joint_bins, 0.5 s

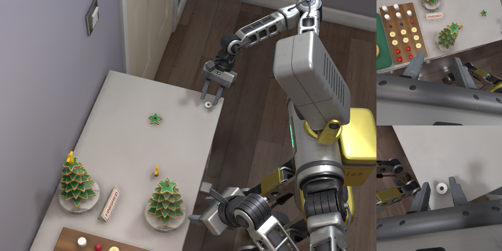R joints 103 105 -119 129 -80 51 -44, 315 -303 47, 29 49 -82, 87 -50 1, 38. L joints 151 75 -109 115 -60 84 4, 375 258 359, 43 -38 -82, -66 -75 0, 55. Torso joints 405. Base. Camera 483 806 1564, -5 -55 -84, -100 0 6

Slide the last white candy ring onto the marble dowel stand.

119 120 115 121 124 108 121 70 128 128 128 128 128 128 128 128 128 128 128 128
